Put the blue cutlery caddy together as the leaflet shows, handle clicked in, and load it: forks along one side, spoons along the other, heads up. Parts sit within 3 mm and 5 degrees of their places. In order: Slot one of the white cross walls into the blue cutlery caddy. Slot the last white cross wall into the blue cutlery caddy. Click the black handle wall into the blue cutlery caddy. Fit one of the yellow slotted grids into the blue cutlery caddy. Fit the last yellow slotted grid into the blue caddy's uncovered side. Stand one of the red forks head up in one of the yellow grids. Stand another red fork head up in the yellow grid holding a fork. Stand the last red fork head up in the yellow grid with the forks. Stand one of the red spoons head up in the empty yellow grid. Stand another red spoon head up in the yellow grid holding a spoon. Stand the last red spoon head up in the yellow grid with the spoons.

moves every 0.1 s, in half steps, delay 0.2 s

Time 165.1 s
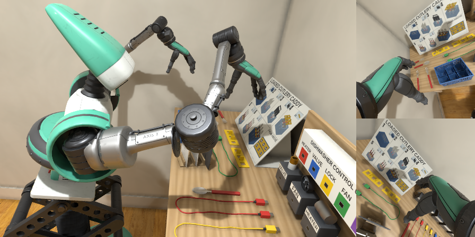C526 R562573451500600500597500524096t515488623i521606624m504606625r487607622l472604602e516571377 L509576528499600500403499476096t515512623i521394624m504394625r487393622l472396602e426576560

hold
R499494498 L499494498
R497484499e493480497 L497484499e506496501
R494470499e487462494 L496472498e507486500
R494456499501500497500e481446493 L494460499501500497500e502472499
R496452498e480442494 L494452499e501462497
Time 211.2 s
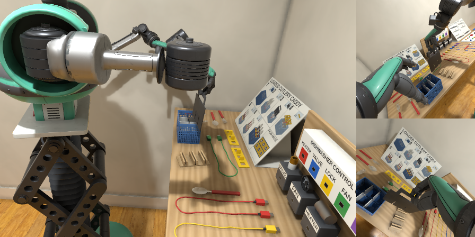C526 R529579473505600505598494519000t515539623i524552625m506552625r490542556l478541551e508533383 L491571527520587456414537534096t515512623i521394624m504394625r487393622l472396602e390579545

hold
hold
hold
hold
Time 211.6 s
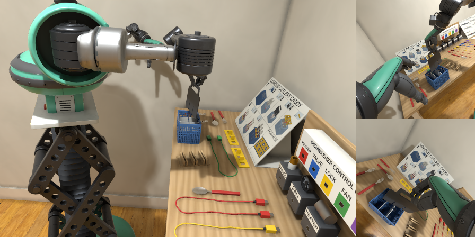C526 R525580498506600503596494528000t515539623i524552625m506552625r490542556l478541551e513533402 L482573548525587456411538525096t515512623i521394624m504394625r487393622l472396602e380579551

hold
hold
Rm498480487r500501499l500501499
hold
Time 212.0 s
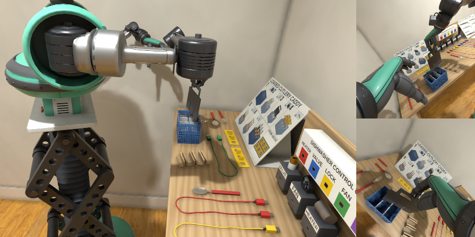C526 R525579493505600505596493528000t515539623i524552625m506552625r490542556l478541551e513533400 L483571543524587458411537526096t515512623i521394624m504394625r487393622l472396602e380579550

hold
hold
R497502509
R491504523499500498500
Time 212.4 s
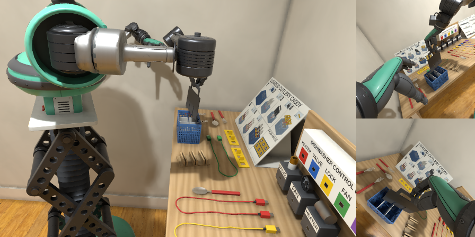C526 R525579494506600504596493528000t515539623i524552625m506552625r490543555l478542551e513533401 L482572545524587457411537526096t515512623i521394624m504394625r487393622l472396602e380579551

R487510535498500497500
R483516540498500494500
R486518533498500494500
R491512523
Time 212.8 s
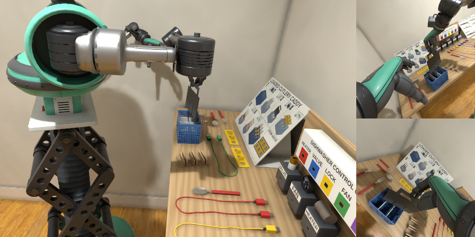C526 R524580498507600504596493528000t515539623i524552625m506552625r490543555l478542551e512533404 L483572544524587457411537526096t515512623i521394624m504394625r487393622l472396602e380579550

R498506511
hold
R500500500500498500500
hold
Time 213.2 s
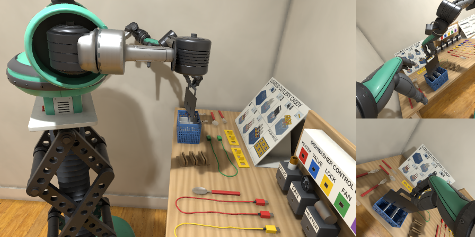C526 R522583503509600503596490528000t515539623i524552625m506552625r490543555l478542551e511534411 L482572544524587457411537526096t515512623i521394624m504394625r487393622l472396602e380579550

hold
R500504500501500497500
R500512500499498496500
R498522501498496497500
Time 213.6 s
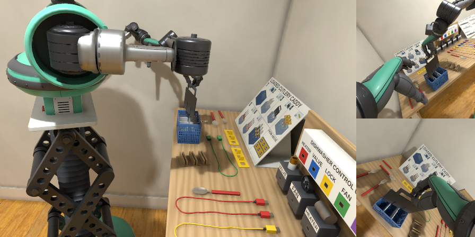C526 R522583503509600503595490529000t515539623i524552625m506552625r490543555l478542551e511535411 L483572544524587457411537526096t515512623i521394624m504394625r487393622l472396602e380579550

R498526501498498497500t505537479m498479486
R500526500501504497500
R500522500500510500500e495508515
R500514500500522500500e493502526
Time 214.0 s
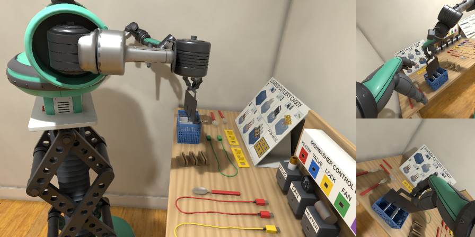C526 R522587503512599502595488530000t515539623i524552625m506552625r490543555l478542551e511536411 L483572544524587457411537526096t515512623i521394624m504394625r487393622l472396602e380579550

R500506500500532500500
R498504501500532500500
R498500501500526500500
hold
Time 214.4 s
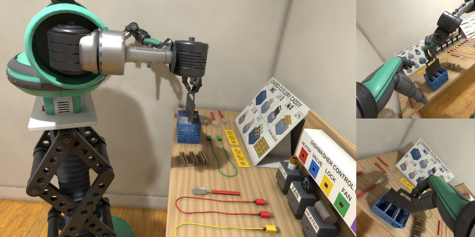C526 R522591503512599501598488517000t515539623i524552625m506552625r490543555l478542551e510537415 L483572544524587457411537525096t515512623i521394624m504394625r487393622l472396602e380579550

R499498498500506500500
hold
hold
R503502501
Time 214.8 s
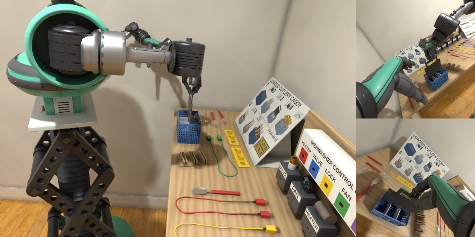C526 R522591503512599499599488505000t515539623i524552625m506552625r490543555l478542551e509538419 L482572544524587457411537526096t515512623i521394624m504394625r487393622l472396602e380579551

R503506501
R503512501
R500516500499500498500
R500516500
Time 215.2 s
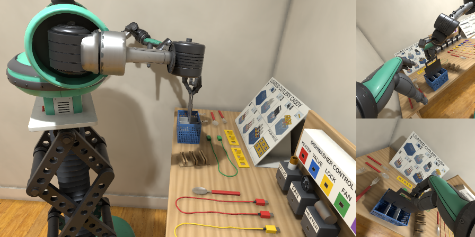C526 R522591503512599499599488505000t515539623i524552625m506552625r490543555l478542551e509539419 L482572544524587457411537526096t515512623i521394624m504394625r487393622l472396602e380579551

R500514500
R500508500
hold
hold
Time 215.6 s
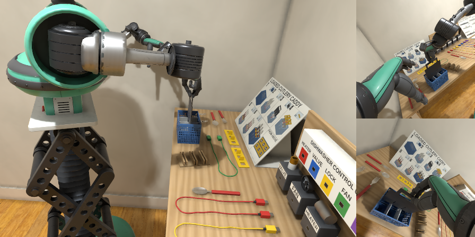C526 R523595503513599499599487505000t515539623i524552625m506552625r490543555l478542551e508540420 L483572544524587457411537526096t515512623i521394624m504394625r487393622l472396602e380579551

R499514498
R499532498
R499548498
R500554500e495518503
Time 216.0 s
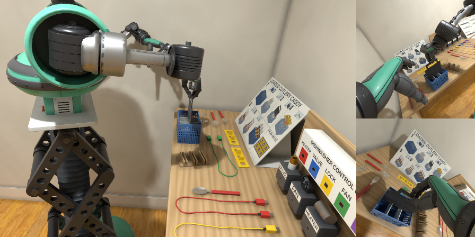C526 R522597503513599499599487505000t515539623i524552625m506552625r490543555l478542551e508541420 L482572544524587457411537526096t515512623i521394624m504394625r487393622l472396602e380579551

R500556500501500502500
R500554500
R499544498
R500530500
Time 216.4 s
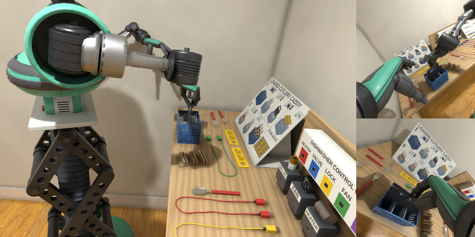C526 R522608503512599499599488505000t515539623i524552625m506552625r490543555l478542551e507545420 L483572544524587457411537526096t515512623i521394624m504394625r487393622l472396602e380578550

R500518500
R499518498
R499522498
R499524498
